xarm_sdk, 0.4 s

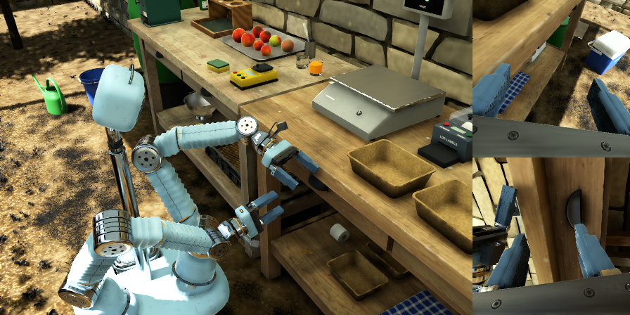R 226 389 48, 1 96 28, 5 28 -96, 56. L 285 450 159, 87 32 -37, 35 -94 0, 94. Camera 1156 -188 906, -76 37 -53, 47 88 -6
right.set_servo_cartesian([226.3, 389.3, 48.2, -74.0, -2.8, -1.1])
right.set_gripper_position(506)
left.set_servo_cartesian([284.6, 449.8, 159.0, 179.7, -68.0, 20.6])
left.set_gripper_position(850)

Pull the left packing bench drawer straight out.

right.set_servo_cartesian([197.1, 488.9, 45.7, -72.3, -0.1, -0.2])
left.set_servo_cartesian([284.5, 449.9, 158.9, 179.7, -68.1, 20.5])
